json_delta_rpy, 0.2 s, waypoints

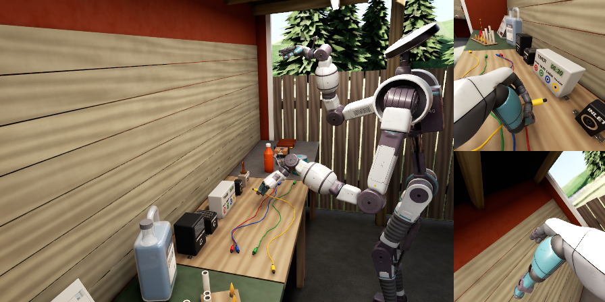R 745 -79 1611, 80 56 -20, 60 -76 25, 119, tips 21 -14 152, 30 130 154, 6 130 155. L 647 431 866, 61 7 -79, 11 -99 0, 0, tips 24 -46 133, 28 -67 135, 8 -56 79. Base. Camera -206 1795 1599, 59 -76 -28, -80 -60 -7

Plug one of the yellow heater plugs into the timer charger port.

{"right": {"position": {"x": 0.3, "y": -1.1, "z": -0.2}, "thumb": {"thumb_x": -0.1, "thumb_y": 0.0, "thumb_z": 0.0}, "middle": {"middle_x": -0.1, "middle_y": 0.0, "middle_z": 0.0}}, "left": {"position": {"x": 16.5, "y": 37.3, "z": -10.5}, "rotation": {"roll": -0.1, "pitch": -1.4, "yaw": 6.8}, "thumb": {"thumb_x": 0.5, "thumb_y": -5.1, "thumb_z": -2.3}, "index": {"index_x": 1.0, "index_y": 5.1, "index_z": -2.8}, "middle": {"middle_x": 0.0, "middle_y": -0.1, "middle_z": -0.1}}, "base": {"forward": -0.1, "left": 0.0, "turn_left": 0.0}}
